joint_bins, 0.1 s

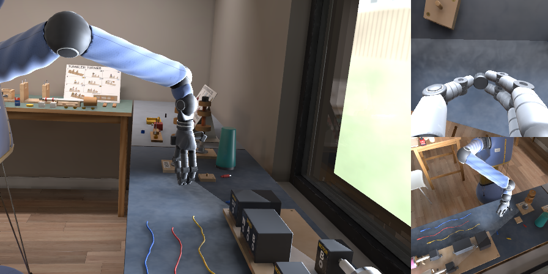R joints 119 36 -129 89 -69 23 -147, 859 -322 49, 1 0 -100, 29 -96 0, 21, tips 0 -23 176, 15 21 178, -15 21 178. Torso joints 507. Base. Camera 684 -1747 529, 17 96 -22, 99 -15 7

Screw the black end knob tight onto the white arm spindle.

131 125 130 127 125 132 126 11 128 128 128 128 128 128 128 128 128 128 128 128 128
